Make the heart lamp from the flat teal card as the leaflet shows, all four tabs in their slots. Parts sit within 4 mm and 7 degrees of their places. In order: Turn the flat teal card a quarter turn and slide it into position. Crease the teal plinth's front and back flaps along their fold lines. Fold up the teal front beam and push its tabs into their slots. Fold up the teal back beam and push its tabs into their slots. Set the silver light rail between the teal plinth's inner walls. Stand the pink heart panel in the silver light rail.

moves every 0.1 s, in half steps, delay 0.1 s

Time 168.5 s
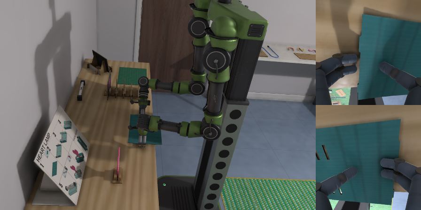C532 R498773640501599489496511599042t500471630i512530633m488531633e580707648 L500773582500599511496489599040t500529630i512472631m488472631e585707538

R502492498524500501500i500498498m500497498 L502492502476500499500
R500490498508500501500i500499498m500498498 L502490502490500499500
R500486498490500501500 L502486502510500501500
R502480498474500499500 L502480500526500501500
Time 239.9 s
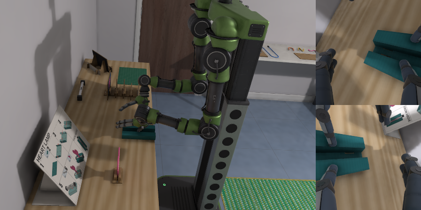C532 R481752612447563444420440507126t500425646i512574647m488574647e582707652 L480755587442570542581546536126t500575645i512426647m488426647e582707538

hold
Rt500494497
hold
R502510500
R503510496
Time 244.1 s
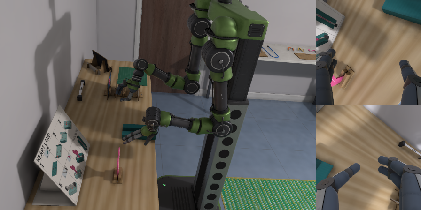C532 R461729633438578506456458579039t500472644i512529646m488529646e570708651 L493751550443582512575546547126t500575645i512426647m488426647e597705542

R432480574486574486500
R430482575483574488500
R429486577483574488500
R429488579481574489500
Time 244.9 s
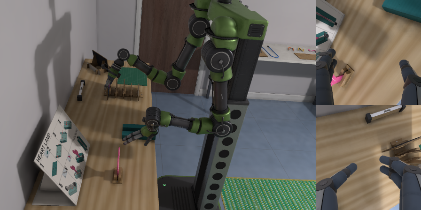C532 R437724659468590531528478593046t500468645i512531647m488531647e541704652 L493751550444582511575546547126t500575645i512426647m488426647e597705542

R429492577479572491500
R431492578479572493500
R432494576477572493500
R436496574476572495500
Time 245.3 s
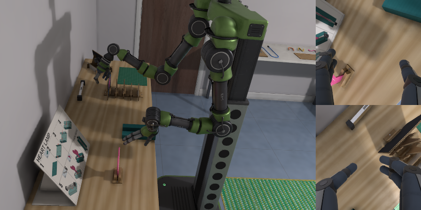C532 R425723671486595528563486577046t500468645i512531647m488531647e526699656 L493751550444582511575546547126t500575645i512426647m488426647e597705542

R439498569474572497500
R445500563472570498500
R452500558472568500500
R459502549471562502500
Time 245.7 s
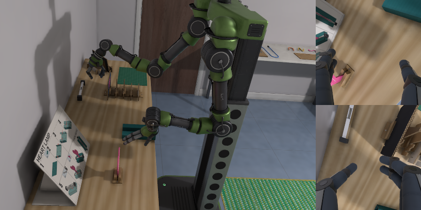C532 R415724682499599517588493547046t500468645i512531647m488531647e514691662 L493751550444582511575546547126t500575645i512426647m488426647e597705542

R466504540475556503500
R476504531479544503500
R483502522485534504500
R492500513
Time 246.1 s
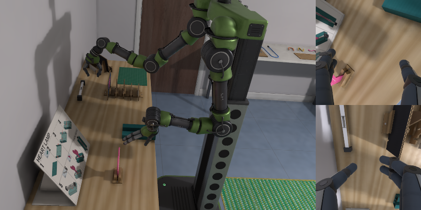C532 R410724689501600502598499518046t500468645i512531647m488531647e508686667 L493751550444582511575546547126t500575645i512426647m488426647e597705542

hold
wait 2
R502498498500500500500
hold
B502499500
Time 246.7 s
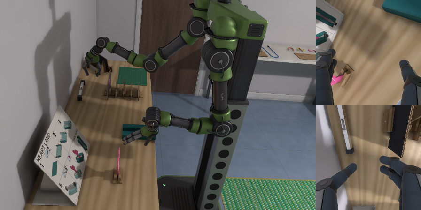C532 R409725690500600500599500512046t500468645i512531647m488531647e508685668 L493751550444582511575546547126t500575645i512426647m488426647e597705542

B510494500
B523486500
B536478500
L491502505 B544473500
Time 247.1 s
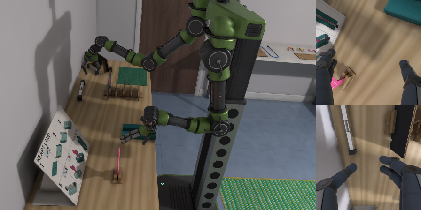C532 R404723692499600500599501512046t500468645i512531647m488531647e504685670 L488750553443581511575546548126t500575645i512426647m488426647e593705544

B545473499
B539476499
B527484500
B512493501
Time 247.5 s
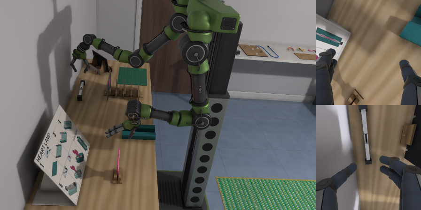C532 R383726704501600499599499512046t500468645i512531647m488531647e486685680 L467751564444582511576545547126t500575645i512426647m488426647e574705554

hold
hold
R504496497
hold
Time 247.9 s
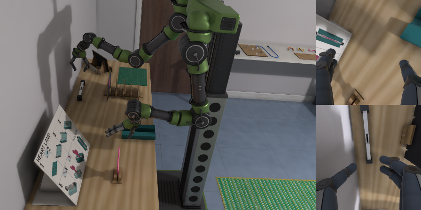C532 R385723703499600500599501513046t500468645i512531647m488531647e483686681 L469750563443582511575546548126t500575645i512426647m488426647e573705556

hold
hold
hold
hold
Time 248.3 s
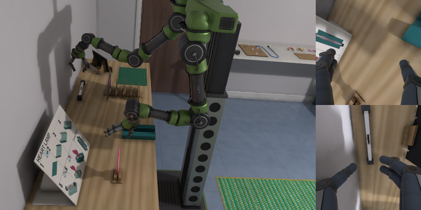C532 R383725704500600500599500513046t500468645i512531647m488531647e482685682 L467751564444582511575546547126t500575645i512426647m488426647e571705556

hold
hold
hold
hold
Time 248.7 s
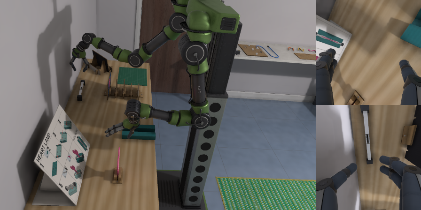C532 R384724703500600500599500512046t500468645i512531647m488531647e483685682 L468751564444582511575546547126t500575645i512426647m488426647e572705556

R502518500
R504540501
R504572501
R502592500
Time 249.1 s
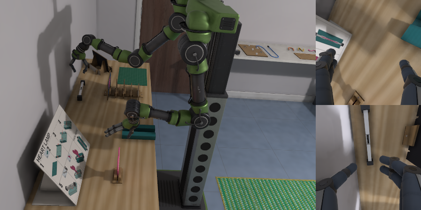C532 R384728704500600500599500512046t500468645i512531647m488531647e483685682 L468751564444582511575546547126t500575645i512426647m488426647e572705556

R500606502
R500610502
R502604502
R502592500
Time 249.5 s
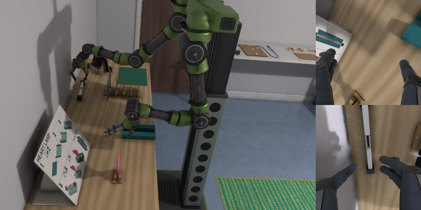C532 R383746704501600500599500512046t500468645i512531647m488531647e484686682 L468751564444582511575546547126t500575645i512426647m488426647e572705556

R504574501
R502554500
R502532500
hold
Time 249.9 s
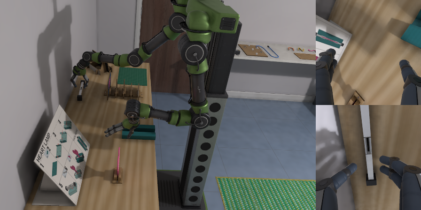C532 R383758704500600500599500512046t500468645i512531647m488531647e482684682 L468751564444582511575546547126t500575645i512426647m488426647e572705556

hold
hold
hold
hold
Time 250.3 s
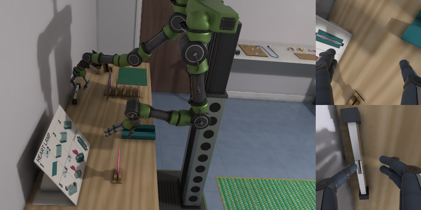C532 R383759704500600500599500512046t500468645i512531647m488531647e482684682 L468751564444582511575546547126t500575645i512426647m488426647e572705556

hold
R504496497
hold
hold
